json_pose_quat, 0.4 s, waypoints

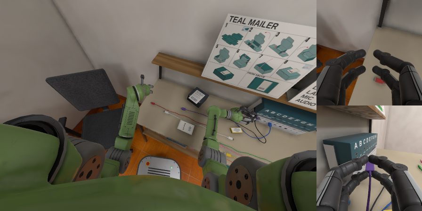R 472 -556 120, 4 -100 -5, -100 -4 6, 0, tips 18 -8 146, 18 6 146, -18 12 147, -18 -10 147. L 584 157 161, 74 -2 -67, -2 -100 1, 13, tips 18 15 146, 18 -14 147, -18 -14 147, -18 14 147. Base. Camera 100 9 736, 52 7 -85, 13 -99 0
{"right": {"position": [0.472, -0.556, 0.120], "rotation": [0.491, 0.537, -0.488, 0.483], "gripper": 0.000, "thumb": [0.018, -0.008, 0.146], "index": [0.018, 0.006, 0.146], "middle": [-0.018, 0.012, 0.147], "ring": [-0.018, -0.010, 0.147]}, "left": {"position": [0.584, 0.157, 0.161], "rotation": [0.007, 0.914, -0.007, 0.407], "gripper": 0.013, "thumb": [0.018, 0.015, 0.146], "index": [0.018, -0.014, 0.147], "middle": [-0.018, -0.014, 0.147], "ring": [-0.018, 0.014, 0.147]}, "base": [0.000, 0.000, 0.000]}

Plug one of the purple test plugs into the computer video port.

{"right": {"position": [0.461, -0.673, 0.109], "rotation": [0.361, 0.651, -0.334, 0.579], "thumb": [0.018, -0.007, 0.145], "index": [0.018, 0.003, 0.145], "middle": [-0.018, 0.004, 0.144], "ring": [-0.018, -0.002, 0.144]}, "left": {"position": [0.584, 0.156, 0.161], "rotation": [0.007, 0.914, -0.007, 0.406], "thumb": [0.018, 0.015, 0.147], "index": [0.018, -0.015, 0.147], "middle": [-0.018, -0.015, 0.147], "ring": [-0.018, 0.015, 0.147]}}
